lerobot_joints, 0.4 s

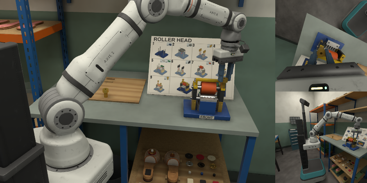R joints 37 40 67 0 73 97, 578 -392 173, 0 0 -100, -72 70 0, 27. Torso joints 417. Base. Camera -446 -480 547, 83 38 -41, 42 -91 1
{"j1.pos": 37.2, "j2.pos": 39.8, "j3.pos": 67.5, "j4.pos": 0.0, "j5.pos": 72.8, "j6.pos": 97.1, "grip.pos": 25, "t1.pos": 417.3, "forward.pos": 0.0, "left.pos": 0.0, "turn_left.pos": 0.0}

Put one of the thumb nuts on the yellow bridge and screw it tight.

{"j1.pos": 37.2, "j2.pos": 39.9, "j3.pos": 67.5, "j4.pos": 0.0, "j5.pos": 72.8, "j6.pos": 98.4, "grip.pos": 38, "t1.pos": 417.3, "forward.pos": 0.1, "left.pos": 0.0, "turn_left.pos": 0.0}
